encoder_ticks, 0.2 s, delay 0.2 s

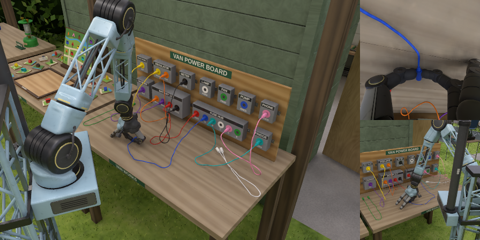R joints -37 40 17 130 -112 9 30, 393 430 4, 14 21 -97, -64 76 7, 8, tips 0 -19 156, 30 118 163, 0 12 159, -30 116 164. Torso joints 534. Base. Camera 178 -888 985, 29 79 -54, 94 -34 1
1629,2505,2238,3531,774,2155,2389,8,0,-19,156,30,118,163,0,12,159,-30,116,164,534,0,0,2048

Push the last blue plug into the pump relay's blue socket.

1614,2494,2224,3533,791,2145,2379,0,0,-5,149,30,111,169,0,-12,143,-30,106,170,534,0,0,2048
